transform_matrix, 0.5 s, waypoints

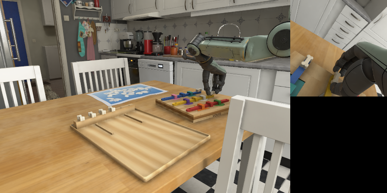R 402 -370 67, -2 -2 -100, -66 -75 3, 26, tips 19 33 148, 31 79 150, 8 78 150, -13 51 67. Camera 376 633 321, 34 -90 -28, -94 -35 -2
matrix: 0.752 -0.659 -0.022 0.402 -0.659 -0.752 -0.025 -0.370 0.000 0.033 -0.999 0.067; gripper: 0.026; thumb: 0.019 0.033 0.148; index: 0.031 0.079 0.150; middle: 0.008 0.078 0.150; ring: -0.013 0.051 0.067

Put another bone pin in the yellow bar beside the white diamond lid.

matrix: 0.752 -0.658 -0.022 0.402 -0.659 -0.752 -0.025 -0.370 0.000 0.033 -0.999 0.063; gripper: 0.012; thumb: 0.021 0.042 0.146; index: 0.030 0.072 0.148; middle: 0.008 0.075 0.148
